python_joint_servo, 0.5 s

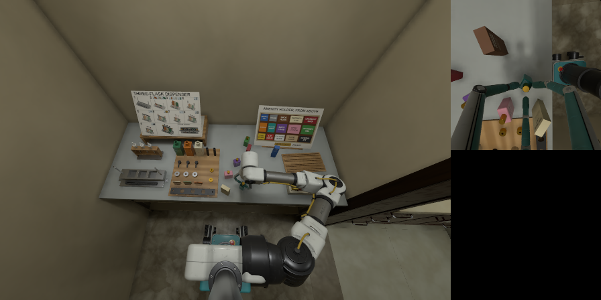R joints 66 45 -79 136 72 -98 -57, 402 -103 105, 0 0 -100, -82 57 0, 33, tips 0 -23 200, 20 11 199, -20 11 200. Torso joints 411. Base. Camera 53 -5 1100, 50 2 -87, 3 -100 0
arm.servo_j([1.146, 0.781, -1.384, 2.378, 1.261, -1.707, -0.991])
arm.gripper.move(0.033)
arm.move_thumb(0.000, -0.023, 0.200)
arm.move_index(0.020, 0.011, 0.199)
arm.move_middle(-0.020, 0.011, 0.200)
torso.move(0.411)
base.move(0.000, 0.000, 0.000)

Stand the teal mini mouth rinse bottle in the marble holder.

arm.servo_j([1.119, 0.773, -1.405, 2.361, 1.218, -1.689, -0.972])
arm.gripper.move(0.020)
arm.move_thumb(0.000, -0.015, 0.200)
arm.move_index(0.014, 0.008, 0.199)
arm.move_middle(-0.014, 0.008, 0.199)
